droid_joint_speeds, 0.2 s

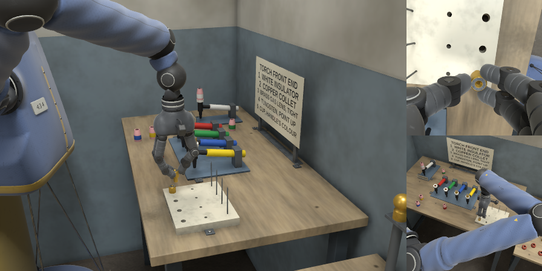R joints 132 42 -125 128 -68 20 -27, 599 -221 108, 0 0 -100, -95 -32 0, 7, tips 0 -14 176, 15 16 178, -15 15 177. Torso joints 539. Base. Camera 731 -1221 611, -5 93 -37, 100 4 -2

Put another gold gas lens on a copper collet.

[0.05, -0.24, 0.12, 0.00, 0.08, 0.13, -0.99, 1.00, 0.000, 0.013, -0.005, 0.000, -0.005, 0.000, 0.000, -0.005, 0.000, 0.000, 0.000, 0.000, 0.00]
